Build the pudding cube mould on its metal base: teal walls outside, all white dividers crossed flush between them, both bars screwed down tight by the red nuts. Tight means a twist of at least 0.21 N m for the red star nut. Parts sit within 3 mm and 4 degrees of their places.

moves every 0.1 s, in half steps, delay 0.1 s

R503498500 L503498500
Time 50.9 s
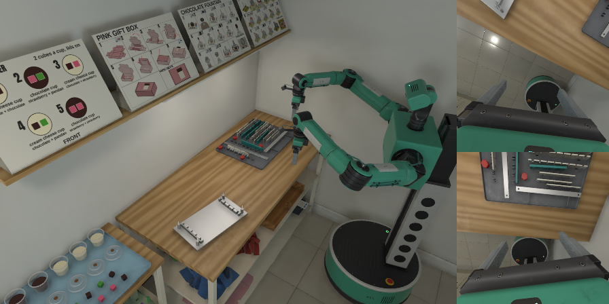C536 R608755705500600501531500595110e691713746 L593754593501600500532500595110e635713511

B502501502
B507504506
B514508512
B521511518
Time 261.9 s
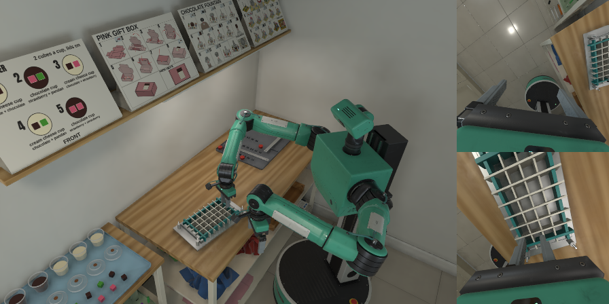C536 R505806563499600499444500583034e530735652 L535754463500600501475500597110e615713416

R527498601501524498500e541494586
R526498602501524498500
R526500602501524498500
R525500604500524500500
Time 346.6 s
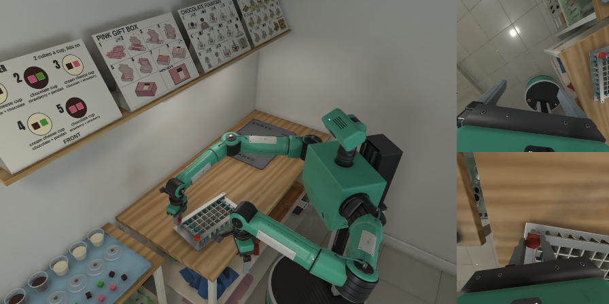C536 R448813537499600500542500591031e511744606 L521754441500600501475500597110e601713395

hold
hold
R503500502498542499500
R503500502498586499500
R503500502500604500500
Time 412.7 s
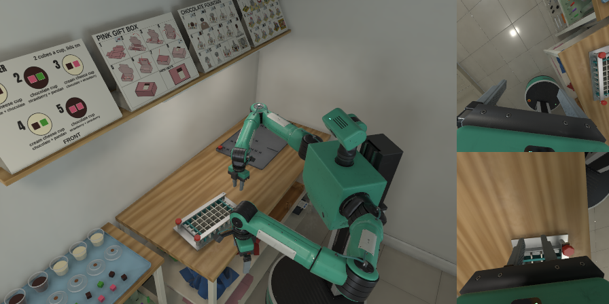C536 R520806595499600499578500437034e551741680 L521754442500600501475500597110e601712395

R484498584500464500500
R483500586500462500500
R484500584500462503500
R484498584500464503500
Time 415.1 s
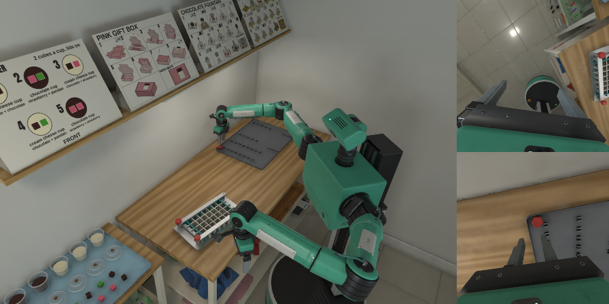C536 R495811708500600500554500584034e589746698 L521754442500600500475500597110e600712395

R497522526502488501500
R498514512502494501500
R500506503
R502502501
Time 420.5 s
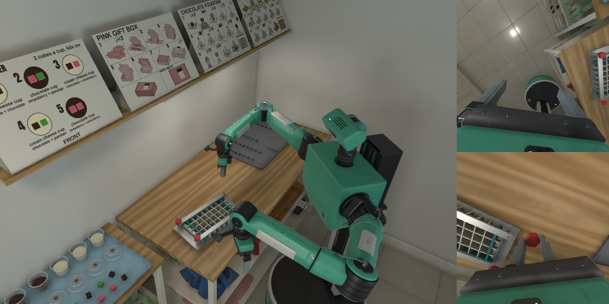C536 R501799609499600500511500599030e556740684 L521754442501600500475500597110e600713395

R508500429500492500500
R506500448
R503500467497498500500
R502498484
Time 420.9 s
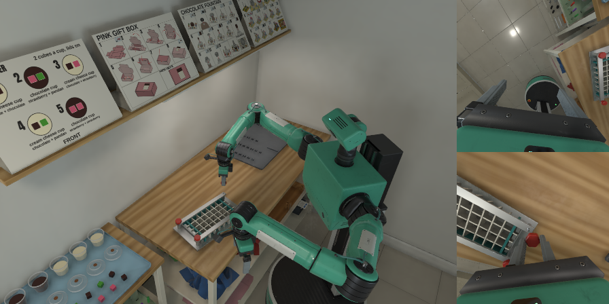C536 R502799593499600501506499600030e545738675 L521754442501600500475500597110e600713395

R502498494500498500500
hold
hold
hold
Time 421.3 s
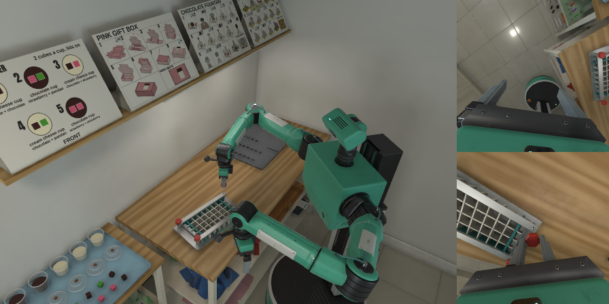C536 R502799591499600500505500600030e544738674 L521754442500600500475500597110e601712395

hold
hold
R502500501
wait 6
R503512502
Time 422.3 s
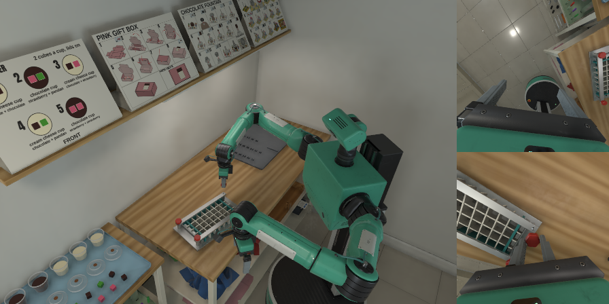C536 R502800591499600500505500600030e544738674 L521754442500600500475500597110e601713395

R503526502
R503534500
R503534500
R503526500
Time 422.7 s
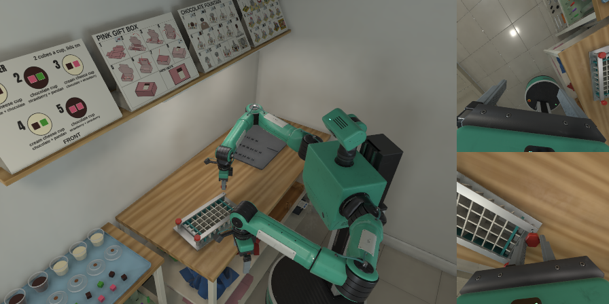C536 R502805591499600500505500600030e544740674 L521754442500600500475500597110e601713395

R502518501
R502514501
R503510500
R503508500e497496498
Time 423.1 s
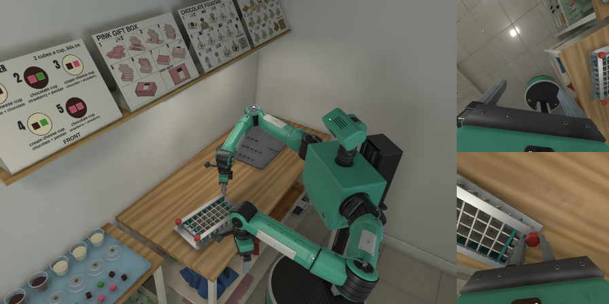C536 R502810591499600500505500600030e543742674 L521754442500600500475500597110e601712395

R503508500
R503508500
R503510500
R502504501500500500500
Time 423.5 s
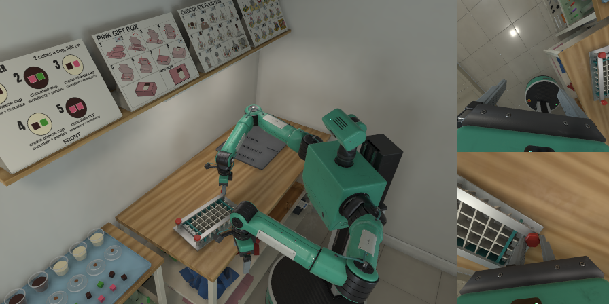C536 R502812591499600500505500600030e543741674 L521754442500600501475500597110e601713395

hold
hold
R504500501500544500500
R504500501500590500500
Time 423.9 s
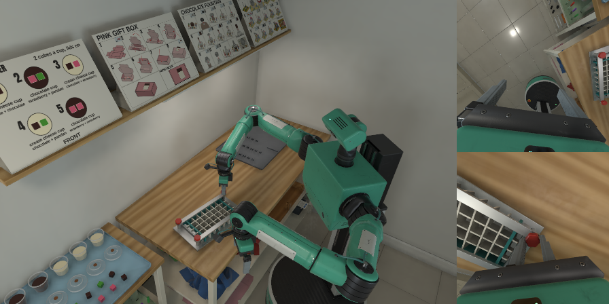C536 R502813591499600500509500600030e543741674 L521754442500600501475500597110e601713395

R504500501500604500500
R503500502500606500500e498498499
R503500502500606500500
R503500502500606500500
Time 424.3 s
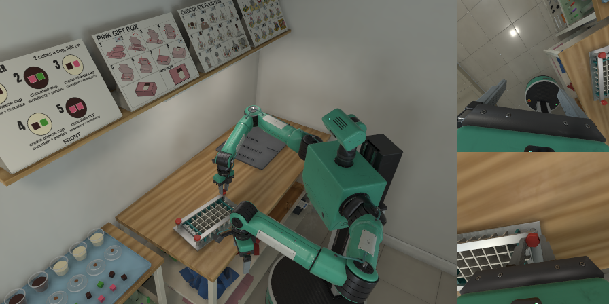C536 R502813591498600500577501564030e543742674 L521754442500600501475500597110e601713395

R505500504500606500500
R505500504500606500500e497498495
R505500504501606498500
R506500502501606498500
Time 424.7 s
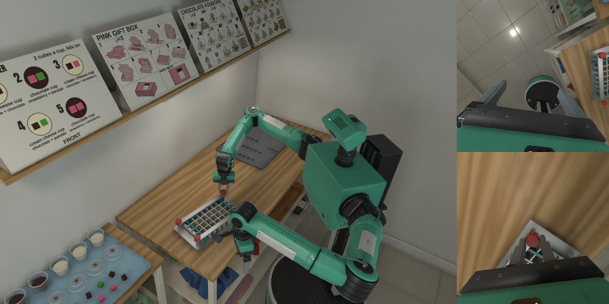C536 R501813591498600500599502490030e543742674 L521754441501600501475500597110e601713395

R506500502501606498500
R508500503500606497500e498500499
R508500503498606499500e500500500
R508500503500606497500e498502499
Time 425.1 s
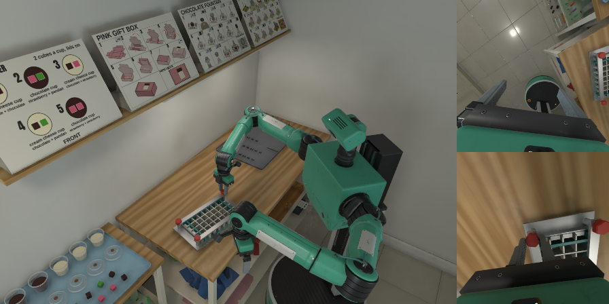C536 R501813591498600500562501422030e543743674 L520754442500600501475500597110e601713395

R509500502500604497500e495502493
R509500502500606497500e497504498
R509500502500608497500e495504493
R509500502500606497500e497504498
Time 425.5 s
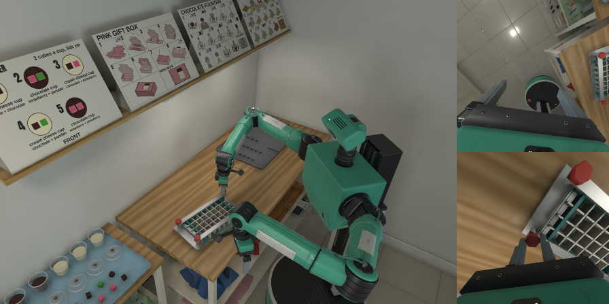C536 R501813591498600500487500401030e543743674 L520754442501600501475500597110e601713395

R507500501500606497500e497506498
R508500499500606497500
R508500499500606497500
R508500499500606497500e497500498
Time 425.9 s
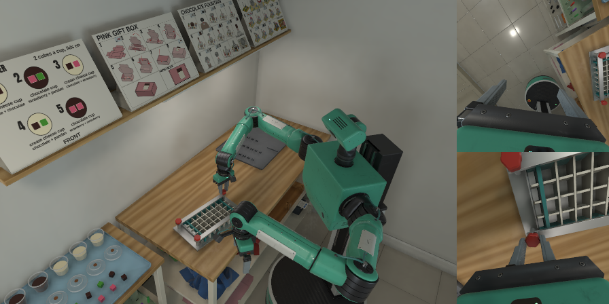C536 R501813591498600500420498440030e543744674 L521754442501600500475500597110e601713395

R508500499498606499500
R507500498498598499500
R507500498500562497500
hold
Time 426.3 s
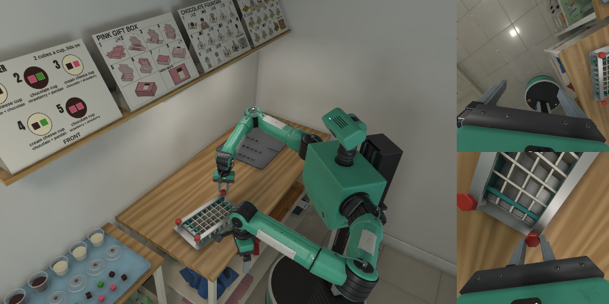C536 R501813591498600500400498510030e544744674 L521754442500600500475500597110e601712395

hold
hold
R506500499500500497511
hold
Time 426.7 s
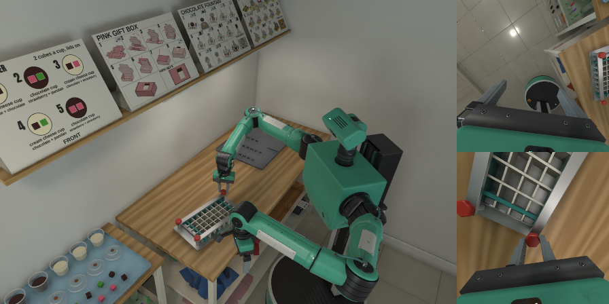C536 R501813591498600500401498513033e543744674 L521754442500600500475500597110e601712395

hold
hold
R501498498500478500500
R503498500499436502500e497494498 Le498502503
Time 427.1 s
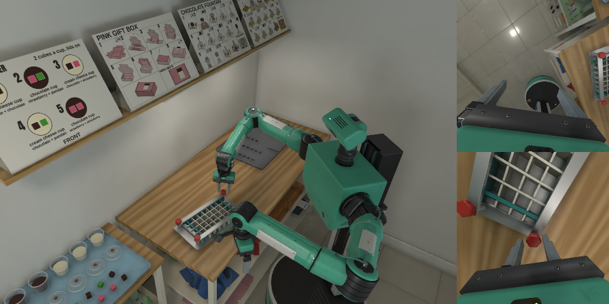C536 R502813591499600500401499511041e543745674 L521754442500600500475500597110e601712395

R503498500499406502500
R502496501500398500500
R502498501500396500500
R503500500500396500500e497496495
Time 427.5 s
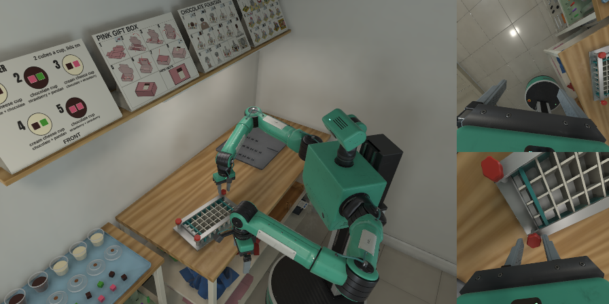C536 R502813591499600500417499445041e543744674 L521754442500600500475500597110e601712395

R503500500500398500500
R501498498500398500500
R500498500499398502500e498498496
R502498501499396502500
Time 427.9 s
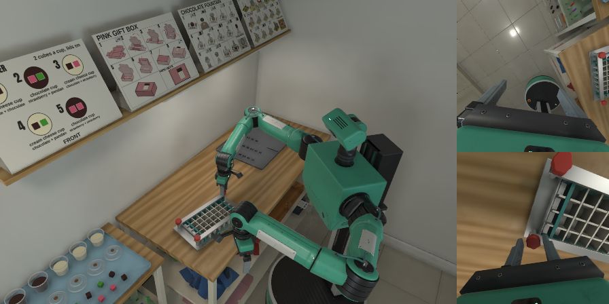C536 R502813591499600500480500402041e543744674 L521754442500600500475500597110e601712395

R503498500500396500500
R503498500500398500500e495496493
R502498501499398502500
R502498501499398502500
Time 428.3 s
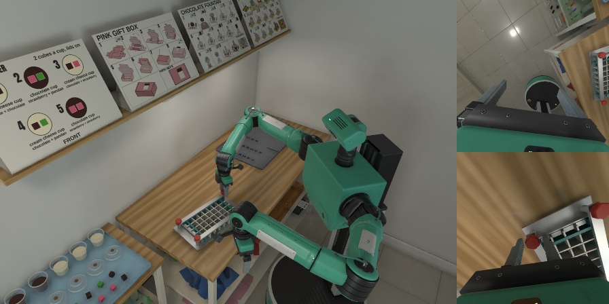C536 R502813591499600500556501417041e543743674 L521754442501600500475500597110e601712395

R503500500500398500500
R501500498500396500500e495496496
R501498498500396500500
R503498500500396500500
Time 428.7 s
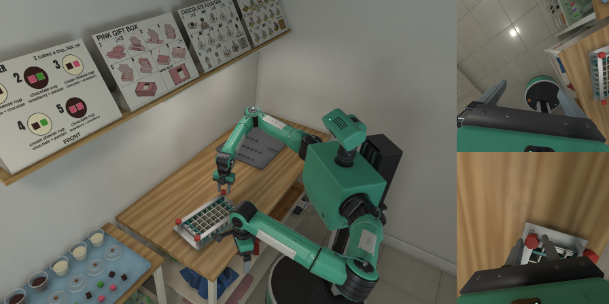C536 R502813591499600500598501481041e543743674 L521754442500600500475500597110e601712395

R502500501499396502500e497496495
R502498501499398502500 Le494508501
R503498500500398500500
R503500500500396500500
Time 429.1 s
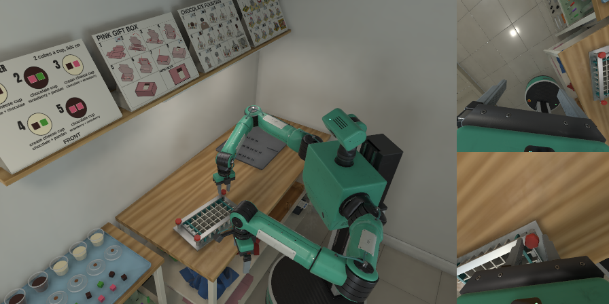C536 R502813591499600500583501555041e543742674 L521754442501600500475500597110e600713395

R500498500500396500500e497494498
R502498501500398500500
R501498498500398500500
R503498500500398500500e497498498
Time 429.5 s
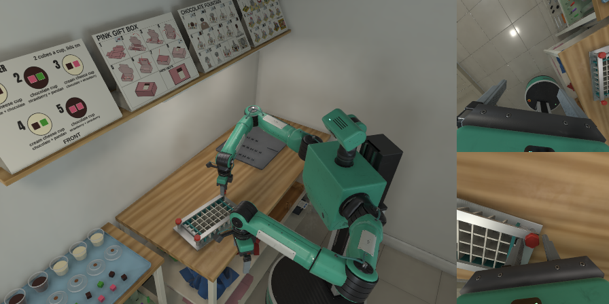C536 R502813591499600500518500598041e543742674 L521754442500600500475500597110e600713395

R503498500499398502500
R502498501499398502500
R502500501502422501500
R502498501502462501500
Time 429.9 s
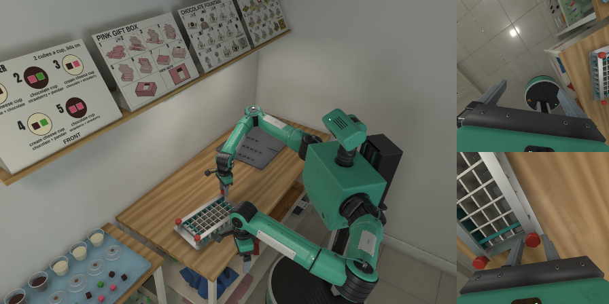C536 R502813591499600500446500584041e543742674 L521754442500600500475500597110e600713395

R501498498
Re493492492
hold
hold
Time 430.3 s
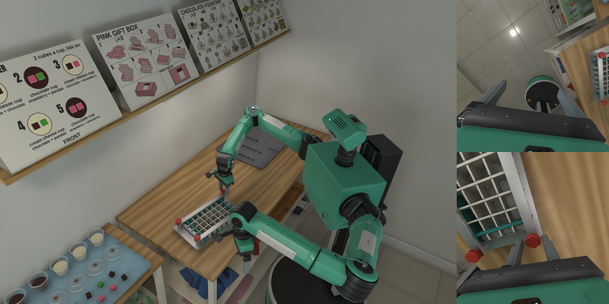C536 R502814591498600500438499578041e543741673 L521754442500600500475500597110e600713395

hold
R503498500500500500460
hold
hold
R503498500
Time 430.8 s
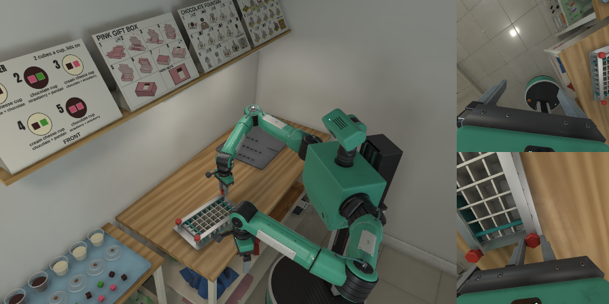C536 R502814591498600500438499579031e543741673 L521754442500600500475500597110e600713395

R503498500500524500500
R503498500500566500500
R503498500498592499500
R503498500498602499500
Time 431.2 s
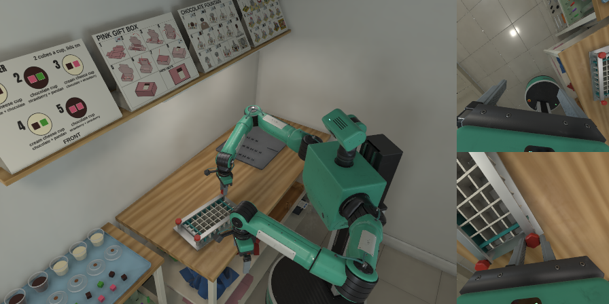C536 R502814591498600500467499594030e543742673 L521754442500600500475500597110e600713395

R503498500500602500500e497498498
R503498500500604500500
R502498501500604500500
R503498502500602500500
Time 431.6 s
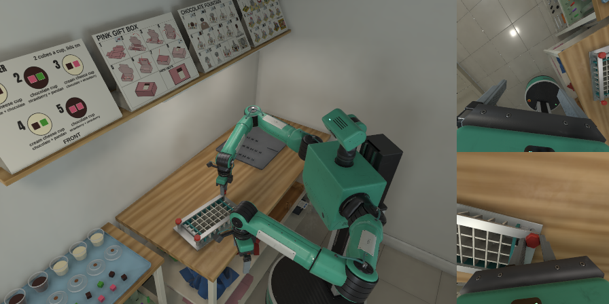C536 R502814591499600500543500590030e543742673 L521754442500600500475500597110e600713395

R503498502500602500500e498498499
R503498502500604500500
R503498502500604500500
R505498504500604500500
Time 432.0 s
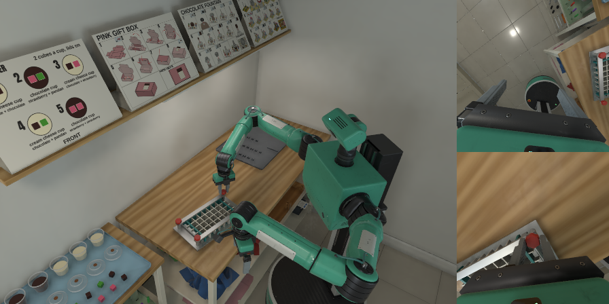C536 R502814591499600500594501534030e543742673 L521754442500600501475500597110e601713395

R505498504500604500500e498498496
R505498504500602500500
R506498505501602498500
R508498503501604498500
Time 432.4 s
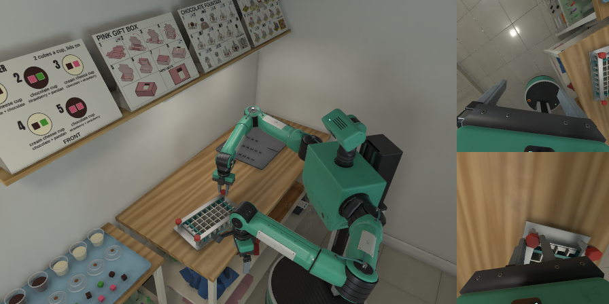C536 R501814591498600500590502457030e543743674 L521754441500600501475500597110e601713395

R508498503501604498500e497500498
R508498503501604498500e497496498
R509498502500604497500e497500498
R509498502500602497500e497506498
